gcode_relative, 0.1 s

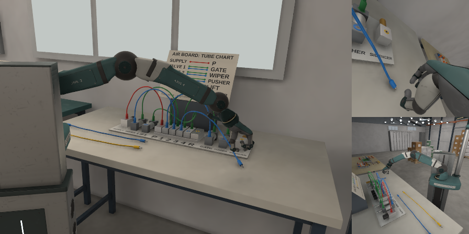R -6 -765 69, -16 -2 -99, 11 -99 0, 9, tips 18 29 106, 18 64 108, 7 43 74. Base. Camera -900 -289 502, 93 -21 -29, -21 -98 4

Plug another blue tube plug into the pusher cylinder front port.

M100 (base) 6.8 0.0 0.3
